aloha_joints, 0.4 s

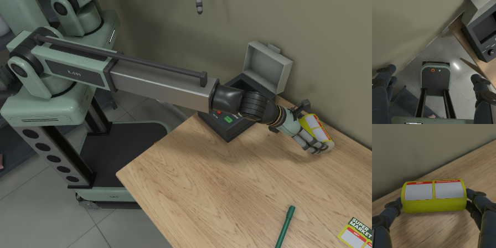R joints 17 85 269 31 -50 44, 869 -329 53, 67 20 -71, 27 -96 -1, 103, tips 0 -60 147, 12 60 147, -12 60 147. L joints -13 116 155 0 -115 103, 556 53 296, 1 0 -100, 0 -100 0, 126, tips 0 75 145, 12 -74 147, -12 -74 147. Torso joints 582. Camera 677 -891 801, -18 62 -76, 98 9 -16
[-0.228, 2.020, 0.155, -0.001, -2.013, 1.798, 1.00, 0.000, 0.075, 0.145, 0.012, -0.074, 0.147, -0.012, -0.074, 0.147, 0.305, 1.478, 0.269, 0.535, -0.868, 0.768, 0.82, 0.000, -0.060, 0.147, 0.012, 0.060, 0.147, -0.012, 0.060, 0.147, 0.582]

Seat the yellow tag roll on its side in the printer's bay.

[-0.228, 2.021, 0.154, -0.001, -2.013, 1.798, 1.00, 0.000, 0.075, 0.145, 0.012, -0.074, 0.147, -0.012, -0.074, 0.147, 0.309, 1.521, 0.264, 0.520, -0.914, 0.784, 0.70, 0.000, -0.039, 0.148, 0.012, 0.043, 0.148, -0.012, 0.043, 0.148, 0.582]
